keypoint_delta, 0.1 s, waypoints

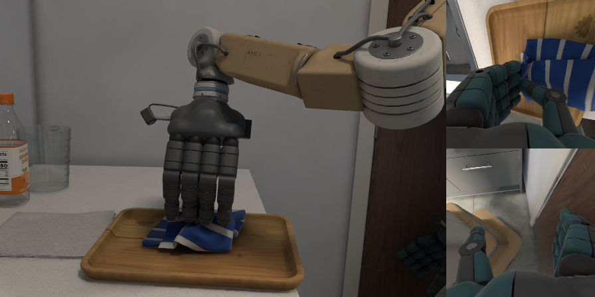R 616 624 1244, -66 75 4, 9 3 100, 156, tips 0 -96 181, 43 93 184, 14 93 184, -14 93 184, -43 93 184. L -30 253 715, -6 94 -32, 5 33 94, 0, tips 0 9 177, 43 -11 182, 14 -11 182, -14 -11 182, -43 -11 182. Camera 1245, 1 21 98, 100 -3 0

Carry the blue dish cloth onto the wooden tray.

R500500500500500500500500500 L497522490504507537504511527t500492497i500504499m500504499r500504499l500504499
